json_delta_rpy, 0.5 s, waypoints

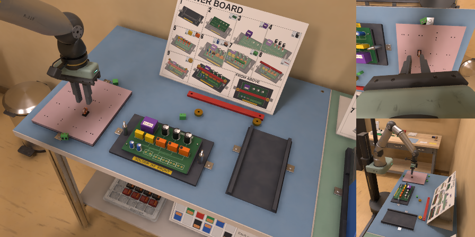R 497 -134 72, -11 -9 -99, -15 99 -7, 21. Base. Camera -4 -616 760, 61 22 -76, 40 -91 6

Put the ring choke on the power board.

{"arm": {"position": {"x": 1.0, "y": 8.0, "z": -51.8}, "rotation": {"roll": 3.7, "pitch": 0.7, "yaw": -7.0}}}
